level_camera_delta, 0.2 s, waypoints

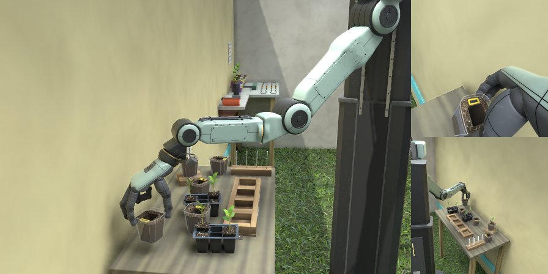R -179 518 1024, 0 100 -1, -96 0 -29, 79, tips 19 5 149, 31 103 150, 8 104 150, -14 49 74. Base. Camera 633, -1 27 96, 100 3 0

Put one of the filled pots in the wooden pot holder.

R508449511500504500485t500508500i500495500m500497500r500500498 B500500500
